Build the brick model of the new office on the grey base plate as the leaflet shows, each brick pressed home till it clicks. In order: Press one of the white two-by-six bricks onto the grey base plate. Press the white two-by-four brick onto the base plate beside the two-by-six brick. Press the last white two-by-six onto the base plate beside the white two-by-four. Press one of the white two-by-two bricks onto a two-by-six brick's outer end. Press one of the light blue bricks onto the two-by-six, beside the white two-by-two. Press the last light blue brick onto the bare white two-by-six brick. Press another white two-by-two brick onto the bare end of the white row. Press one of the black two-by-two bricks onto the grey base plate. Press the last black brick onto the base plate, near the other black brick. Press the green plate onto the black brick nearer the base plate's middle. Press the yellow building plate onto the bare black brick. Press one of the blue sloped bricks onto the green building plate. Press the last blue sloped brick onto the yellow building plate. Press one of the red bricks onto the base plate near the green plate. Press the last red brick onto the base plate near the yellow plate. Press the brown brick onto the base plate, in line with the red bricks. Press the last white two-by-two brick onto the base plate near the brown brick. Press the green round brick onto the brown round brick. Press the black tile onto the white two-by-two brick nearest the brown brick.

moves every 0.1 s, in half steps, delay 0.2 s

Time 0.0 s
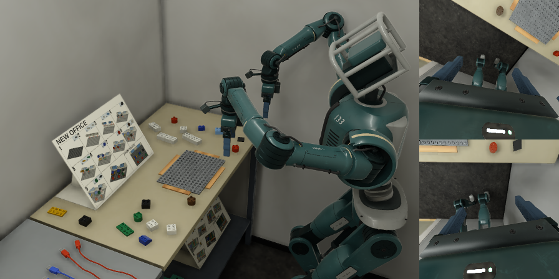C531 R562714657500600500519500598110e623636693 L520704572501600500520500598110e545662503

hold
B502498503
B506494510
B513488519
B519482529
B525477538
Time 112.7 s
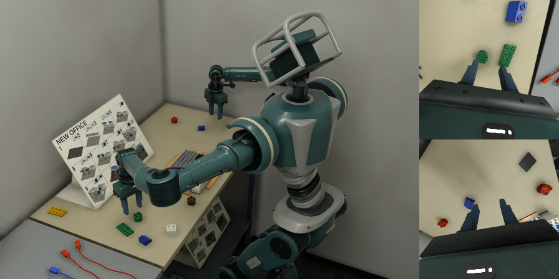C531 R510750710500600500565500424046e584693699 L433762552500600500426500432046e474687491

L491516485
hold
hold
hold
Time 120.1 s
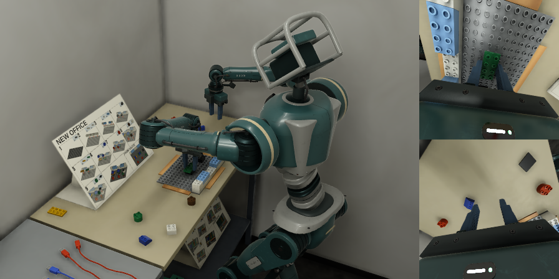C531 R510750710500600500565500424046e584693699 L484769630500600500409500542033e456688565

hold
L500494500500502500500
L496476494499508502500
L491456485499514502500
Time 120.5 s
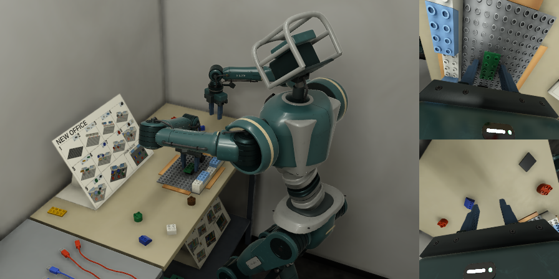C531 R510750710500600500565500424046e584693699 L484769630500600500410500543046e456688565

L480448470500522500500e491464459
L471452457498530499516
L465460450498534499500
L466470448500534500500
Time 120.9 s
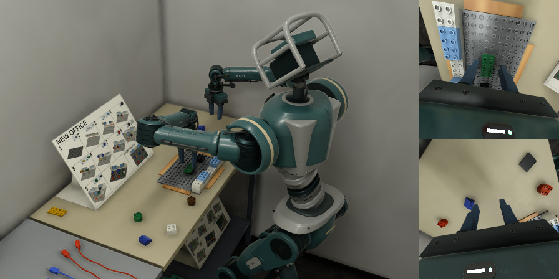C531 R510750710500600500565500424046e584694699 L480758624500600500418500557046e454681557

L464480447500534500500
L463484445500534500500
L463488445498534499500
L463492445498534499500
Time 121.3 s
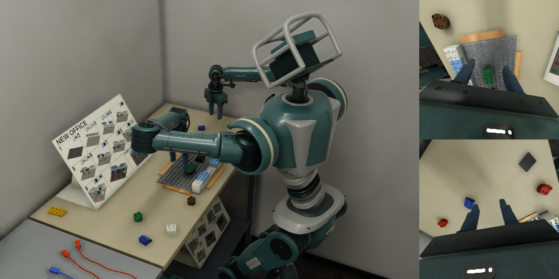C531 R510750710500600500565500424046e584693699 L472753612500600501436499576062e453680541

L464494447500532500500
L466496453499530502500e509496449
L475498463497522501500
L482498475498514499500
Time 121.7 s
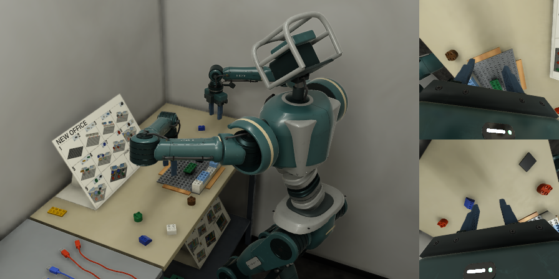C531 R510750710500600500565500424046e584693699 L464751601500600500456500590062e455680528

L491500485500508500500
hold
L500500500
hold
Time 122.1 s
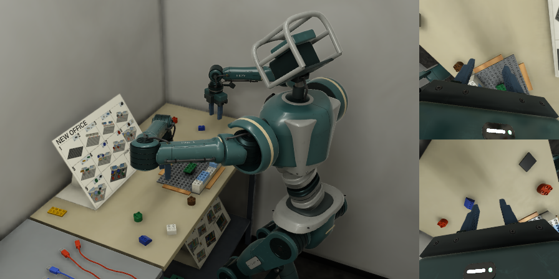C531 R510750710500600500565500424046e584693699 L461751597500600500463500593062e456680524

hold
B498503496
B495508488
B491513479
B488519471
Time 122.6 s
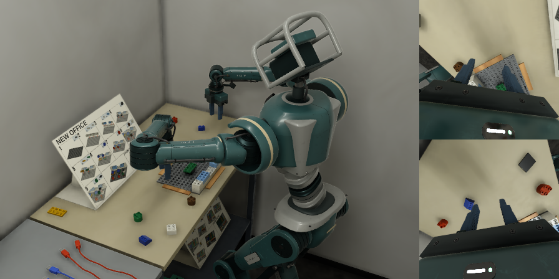C531 R512750710500600500564500423046e586693697 L461751598500600500464500593062e454680524

B485524464
B482528458
B480531453
B479534449
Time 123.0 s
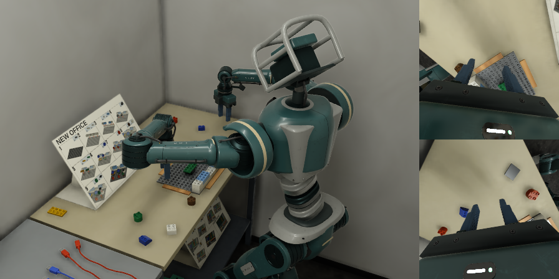C531 R524750705500600500555500417046e596693684 L462751598500600500474500597062e447680526

B478536445
B477537444
B478536446
B479535447
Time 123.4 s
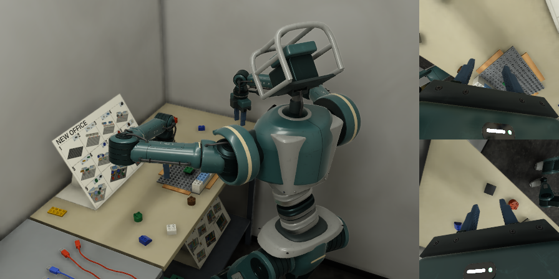C531 R542750694500600500541500409046e609693662 L463751599500600500490500600062e436680531

B480533449
B481531453
B483527459
B485523466
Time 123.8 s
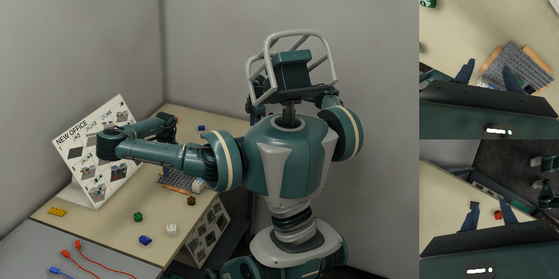C531 R556750681500600500526500403046e618693639 L464751600500600500506500600062e427680537

B489517473
B492512480
B495507489
hold
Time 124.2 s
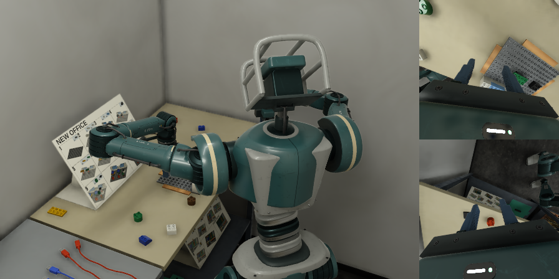C531 R564750673500600500517500402046e622693626 L464751601500600500515500599062e422680541

hold
hold
hold
hold
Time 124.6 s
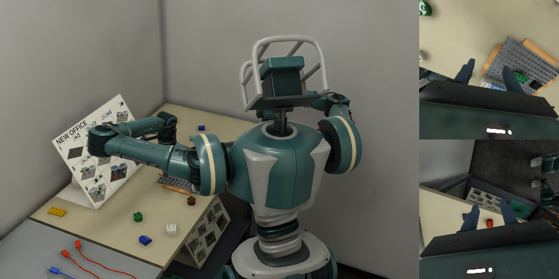C531 R564750673500600500517500401046e622693625 L464751601500600500515500599062e421680541

L476500481
L449500461500502500500
L429500443500504500500
L418502436500506500500
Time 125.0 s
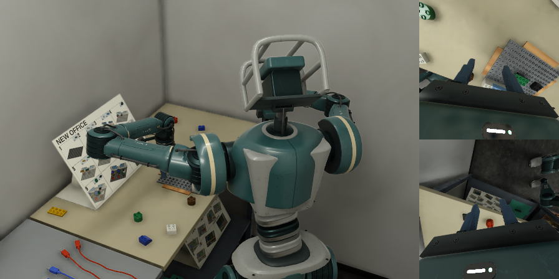C531 R564750673500600500517500401046e622693625 L459751597500600500516500599062e420681534

L414502437500506500500
L411502438500506500500
L410502437497506501500
L409502439497504501500
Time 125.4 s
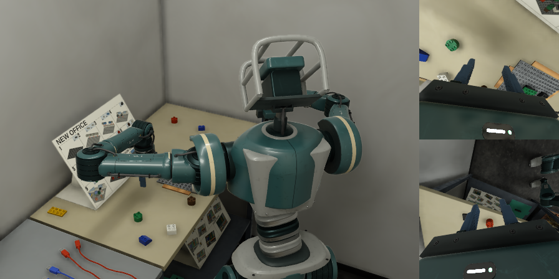C531 R564750673500600500517500401046e622693625 L440752583501600501521499598062e418685511

L409502443500504500500
L406504444500506500500
L406504446499506502500e517514455
L406506451499506502500e513514464
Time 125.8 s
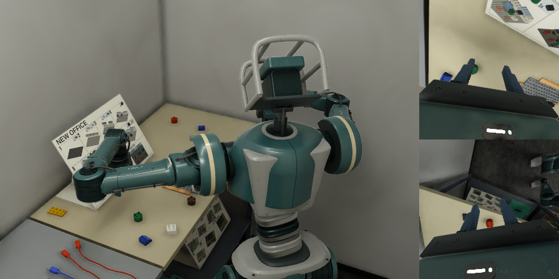C531 R564750673500600500517500401046e622693625 L419752570501600501524499597062e422689495

L403506458499506502500e509510480
L399506461497506501500e502504494
L398508469500506500500
L397512482500506500500
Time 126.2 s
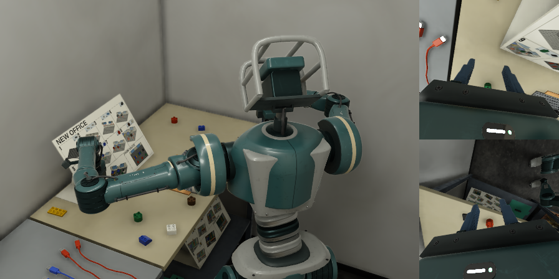C531 R564750673500600500517500401046e622693625 L398753560500600500528500596062e424691490

L395516496499504502500
L399520513499504502500
L410530533499506502500
L428538545499506502500
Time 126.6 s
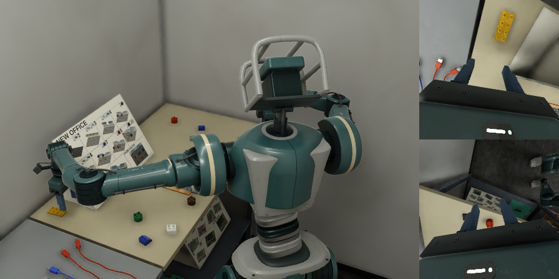C531 R564750673500600500517500401046e622693625 L375757559501600500532500595062e420688501

L455540539
L478536525
L493522512
L498508506
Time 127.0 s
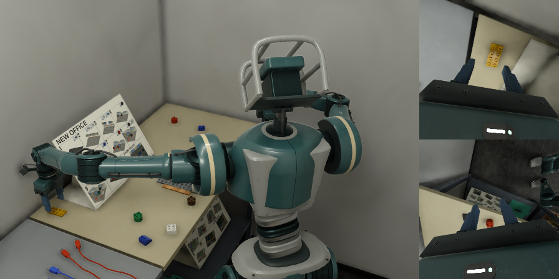C531 R564750673500600500517500401046e622693625 L364765566501600499534500594062e418688519

hold
hold
hold
hold
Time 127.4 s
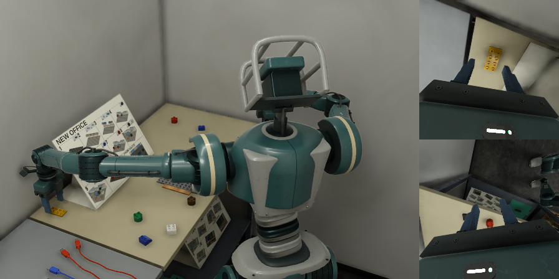C531 R564750673500600500517500401046e622693625 L363766567500600500534500594062e418688520

L497520501502502501500
L497540501e500506520
L498544499
L500534500
L500518500
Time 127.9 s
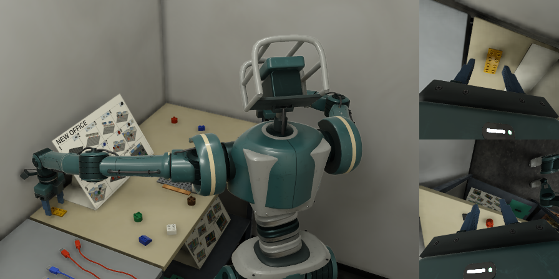C531 R564750673500600500517500401046e621693625 L363771567500600500535500594062e418690524

hold
hold
L500500500500500500460
L498500499500500500460
L500500500500500500460
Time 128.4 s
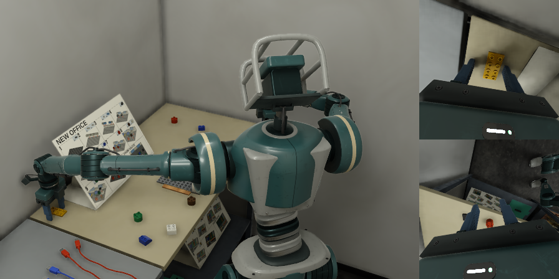C531 R564750673500600500517500401046e621693625 L363775567500600500535500594062e418691525

L500500500500500500460
L500500500500500500460
L500500500500500500465
hold
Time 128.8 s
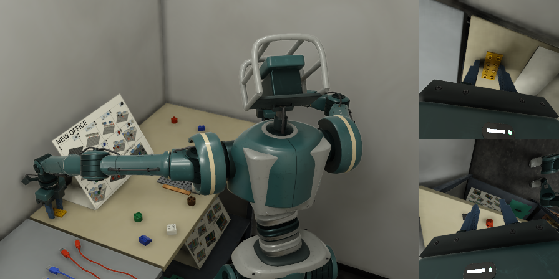C531 R564750673500600500517500401046e622693625 L363775567500600500535500594032e418691525

hold
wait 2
L508480492
L519460482498496499500
L543454460500488500500
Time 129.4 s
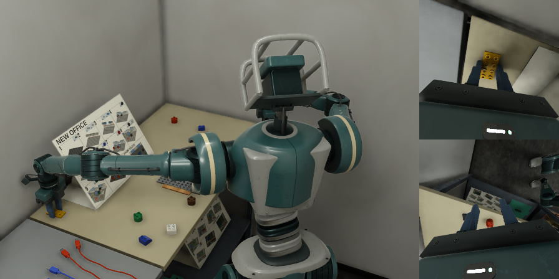C531 R564750673500600500517500401046e622693625 L364773566500600500535500594031e418690523

L567460446500482500500
L584468442501478498500e527516377
L595472447501474498500e535530384
L602480461499472497500
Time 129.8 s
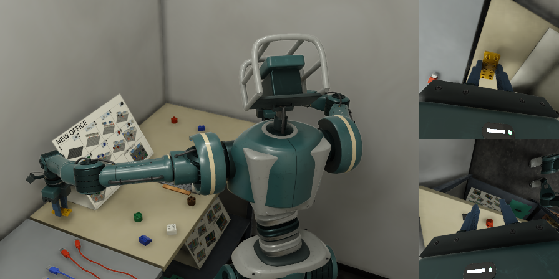C531 R564750673500600500517500401046e621693625 L377764556499600500523500597031e421688498

L607484474499472497500
L609488490499474497500
L611490506499474497500
L607492524500474500500e506504492
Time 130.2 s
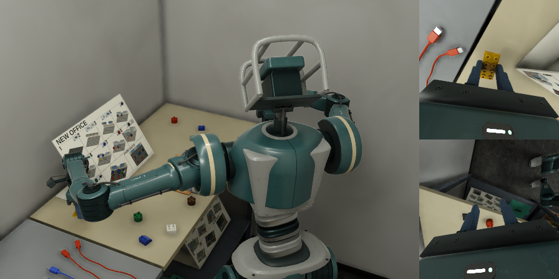C531 R564750673500600500517500401046e622693625 L400760550500600500503500600031e428692481

L604494536500474500500e494504513
L600496550499474497500e480498535
L595498558499474497500
L589498567501472498500
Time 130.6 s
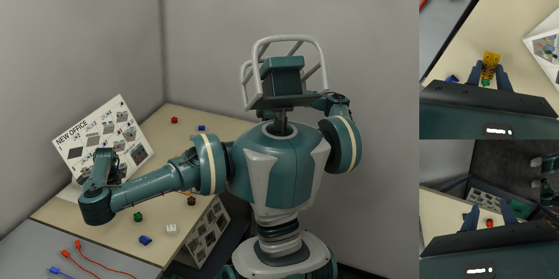C531 R564750673500600500517500401046e622693625 L423759558499600500483500599031e427692483

L585500571501472498500
L580500576501474498500
L579500580503474499500
L574500582503472499500
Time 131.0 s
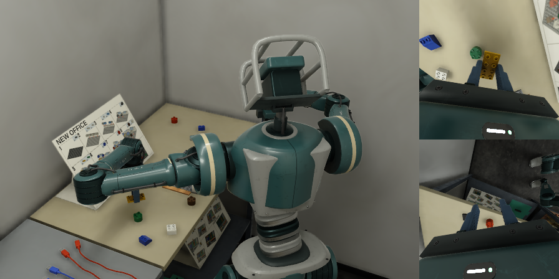C531 R564750673500600500517500401046e622693625 L442758573500600499464500593031e420688503

L570502585501472498500
L567502588500474500500
L565502591500474500500e519482623
L563502591503474499500e529484615
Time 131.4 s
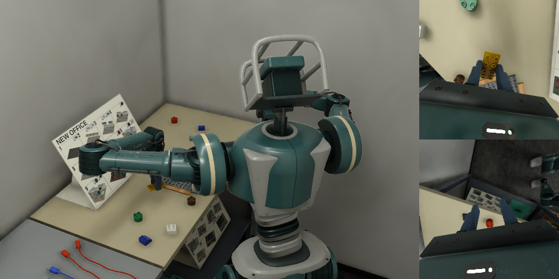C531 R564750673500600500517500401046e622693625 L458759591500600499445500584031e419684531

L561502592503474499500
L560504593500474500500
L559504595500474500500
L556504596503474499500
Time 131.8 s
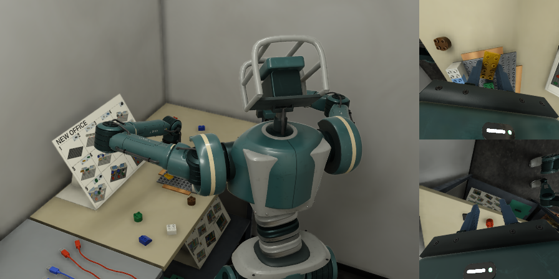C531 R564750673500600500517500401046e622693625 L471760612500600499430500571031e427682555

L555506595503474499500
L553508595502474501500
L552508597502474501500
L548510595502476501500
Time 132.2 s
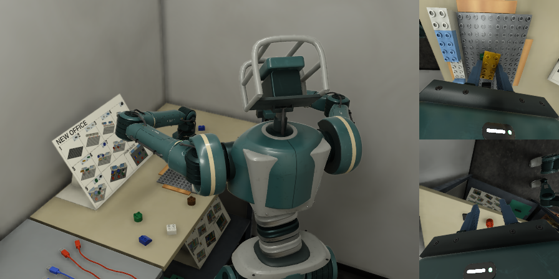C531 R564750673500600500517500401046e622693625 L484761633500600499417500556031e441684575

L542516585502480501500
L527520559502488501500
L514524534
L503516514
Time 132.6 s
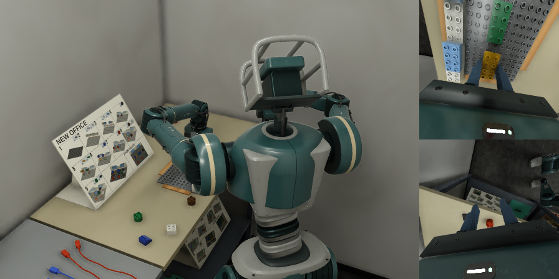C531 R564750673500600500517500401046e622693625 L494764650500600499409500543031e458689587

hold
L497500501
hold
hold
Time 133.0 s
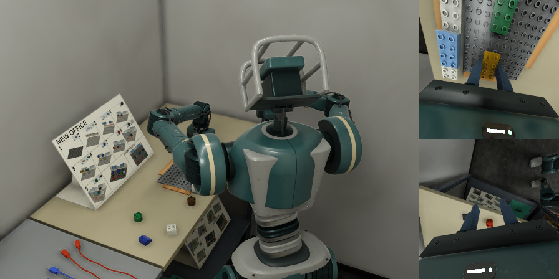C531 R564750673500600500517500401046e622693625 L494767652500600500410500543031e460691588

L499502497
L499504497
L498506499
L498508499
hold
